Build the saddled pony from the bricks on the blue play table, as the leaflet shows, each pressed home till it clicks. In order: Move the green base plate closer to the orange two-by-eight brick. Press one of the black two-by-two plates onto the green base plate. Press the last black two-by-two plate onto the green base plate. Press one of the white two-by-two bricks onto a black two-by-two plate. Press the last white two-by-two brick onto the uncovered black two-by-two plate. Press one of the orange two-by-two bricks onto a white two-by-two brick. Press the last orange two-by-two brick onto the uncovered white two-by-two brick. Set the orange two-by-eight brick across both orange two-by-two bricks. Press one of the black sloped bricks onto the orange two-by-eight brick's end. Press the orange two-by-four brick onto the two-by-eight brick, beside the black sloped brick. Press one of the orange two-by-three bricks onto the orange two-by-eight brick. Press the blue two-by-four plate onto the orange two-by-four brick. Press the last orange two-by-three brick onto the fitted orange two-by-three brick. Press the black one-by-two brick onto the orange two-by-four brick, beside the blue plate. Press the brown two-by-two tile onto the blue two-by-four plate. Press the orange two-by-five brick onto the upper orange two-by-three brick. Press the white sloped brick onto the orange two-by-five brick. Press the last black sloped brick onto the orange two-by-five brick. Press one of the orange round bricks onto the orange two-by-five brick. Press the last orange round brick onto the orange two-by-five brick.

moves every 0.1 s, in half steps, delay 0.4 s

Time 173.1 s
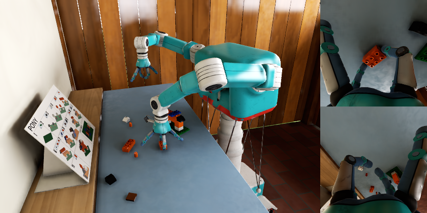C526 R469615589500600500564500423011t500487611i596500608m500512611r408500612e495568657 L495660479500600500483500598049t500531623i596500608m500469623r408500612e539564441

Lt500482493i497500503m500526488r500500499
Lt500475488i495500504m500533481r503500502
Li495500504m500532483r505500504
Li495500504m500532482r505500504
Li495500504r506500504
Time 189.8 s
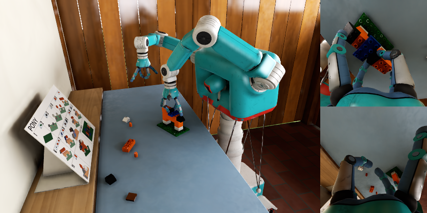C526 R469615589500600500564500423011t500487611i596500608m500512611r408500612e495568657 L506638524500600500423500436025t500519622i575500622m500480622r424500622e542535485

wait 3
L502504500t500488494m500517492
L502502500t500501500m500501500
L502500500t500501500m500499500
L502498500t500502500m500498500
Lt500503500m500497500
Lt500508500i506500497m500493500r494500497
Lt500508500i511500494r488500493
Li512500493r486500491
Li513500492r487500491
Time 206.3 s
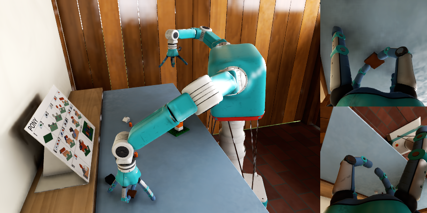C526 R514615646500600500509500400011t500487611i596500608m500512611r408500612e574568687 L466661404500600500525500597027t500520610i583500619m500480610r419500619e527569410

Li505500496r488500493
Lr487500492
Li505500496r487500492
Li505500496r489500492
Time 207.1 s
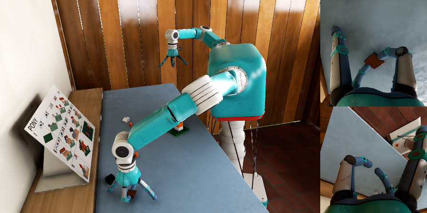C526 R514615646500600500509500400011t500487611i596500608m500512611r408500612e574568687 L466661404500600500525500597027t500520610i585500618m500480610r412500615e527569410

hold
L508480513500502500500
L515466532500506500500
L525464559500510500500
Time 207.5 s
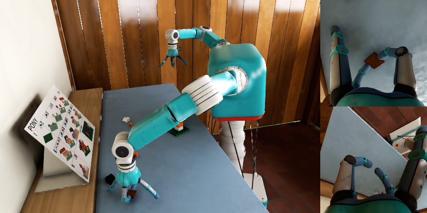C526 R514615646500600500509500400011t500487611i596500608m500512611r408500612e574568687 L466661404500600500525500597027t500520610i585500617m500480610r403500608e527569410

L535470584500512500500
L541472598500514500500
L543472605500516500500e518482497
L543474605501516498500
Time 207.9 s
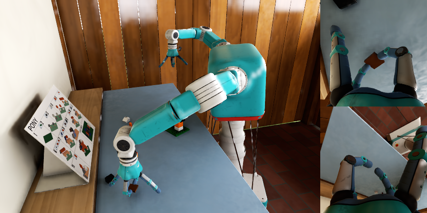C526 R514615646500600500509500400011t500487611i596500608m500512611r408500612e574568687 L467658408500600500527500596027t500520610i586500617m500480610r402500606e530567409

L542472607501516498500
L544474608500516500500
L544474608500516500500
L544474608501516498500
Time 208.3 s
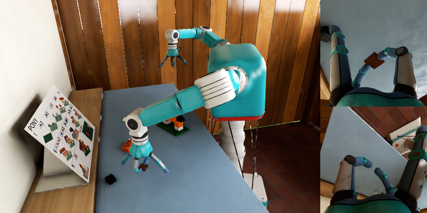C526 R514614646500600500509500400011t500487611i596500608m500512611r408500612e574568687 L477651431499600500539500592027t500520610i586500617m500480610r402500606e536564407

L544472608500516500500
L544472608502514501500e450480536
L544472608503514499500
L544474609501516498500
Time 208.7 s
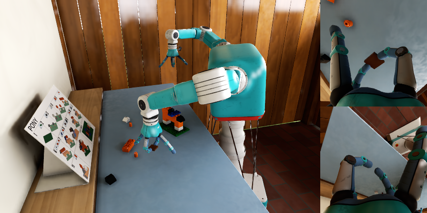C526 R514615646500600500509500400011t500487611i596500608m500512611r408500612e574568687 L486646455500600500550500587027t500520610i586500617m500480610r402500606e534562409

L544478609500516500500
L544480608500516500500e427474585
L547484606502516501500
L543488599502516501500
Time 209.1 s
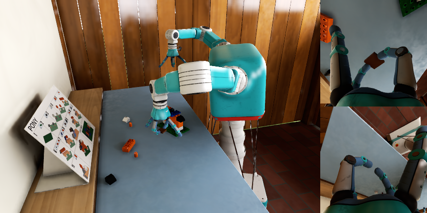C526 R514615646500600500509500400011t500487611i596500608m500512611r408500612e574568687 L495640479500600500559500580027t500520610i586500617m500480610r402500606e523558416

L536492588501516498500
L529496571501514498500
L524500554502514501500e475496563
L516506535502510501500e484498543
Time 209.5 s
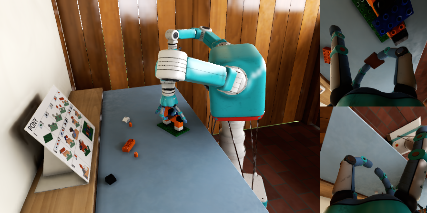C526 R514615646500600500509500400011t500487611i596500608m500512611r408500612e574568687 L505637503500600500569500572027t500520610i586500617m500480610r402500606e506553434

L509512518
L504510508
L502506501500502500500i505500496
hold
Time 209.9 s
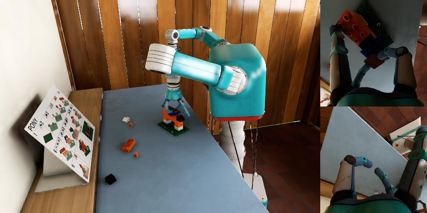C526 R514615646500600500509500400011t500487611i596500608m500512611r408500612e574568687 L510636516500600500576500565027t500520610i586500617m500480610r402500606e497551452

hold
Li505500496
Li505500496
Li505500496
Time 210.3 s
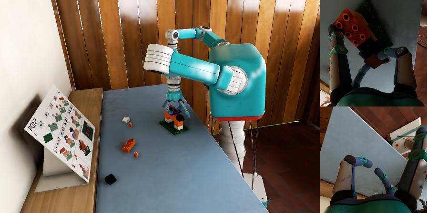C526 R514615646500600500509500400011t500487611i596500608m500512611r408500612e574568687 L511639519500600500577500563027t500520610i587500616m500480610r402500606e496552456

hold
hold
L501498504500506500500
L501498509500510500500
L502498513500512500500
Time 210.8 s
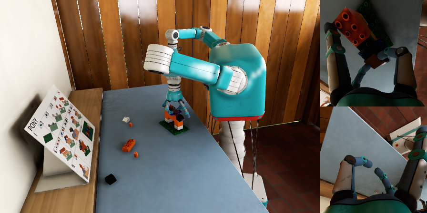C526 R514615646500600500509500400011t500487611i596500608m500512611r408500612e574568687 L511639519500600500577500563027t500520610i591500613m500480610r402500606e496552456

L504498514500514500500
L502498513500512500500
L501498511500510500500
L501498509500508500500
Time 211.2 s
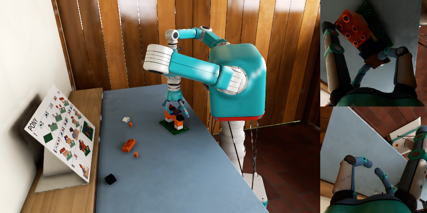C526 R514615646500600500509500400011t500487611i596500608m500512611r408500612e574568687 L511639520500600500580500559027t500520610i593500612m500480610r402500606e495553457

L503496505
hold
L502498501
hold
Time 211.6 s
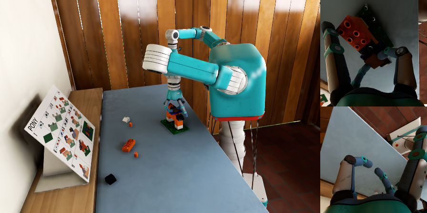C526 R514615646500600500509500400011t500487611i596500608m500512611r408500612e574568687 L511639523500600500585500552027t500520610i593500612m500480610r402500606e494553460

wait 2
L501496503500502500500
L503496505500506500500
L504498508500508500500
L506498508500508500500
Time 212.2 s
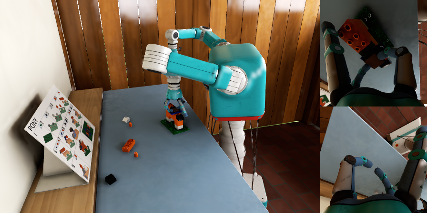C526 R514615646500600500509500400011t500487611i596500608m500512611r408500612e574568687 L511639523500600500586500551027t500520610i593500612m500480610r402500606e494553461

L504498506500508500500
L503498503500508500500
hold
hold
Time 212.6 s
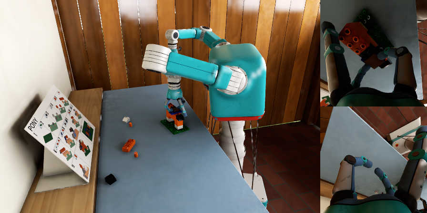C526 R514615646500600500509500400011t500487611i596500608m500512611r408500612e574568687 L512639524500600500588500548027t500520610i593500612m500480610r402500606e494553462

hold
hold
hold
L500498500
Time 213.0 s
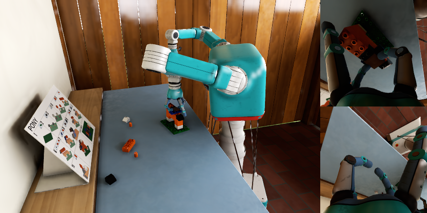C526 R514615646500600500509500400011t500487611i596500608m500512611r408500612e574568687 L512639525501600500590499544027t500520610i593500612m500480610r402500606e493554463

L500500500
L500502500
L500504500
L502504501
L503504499
L503506499
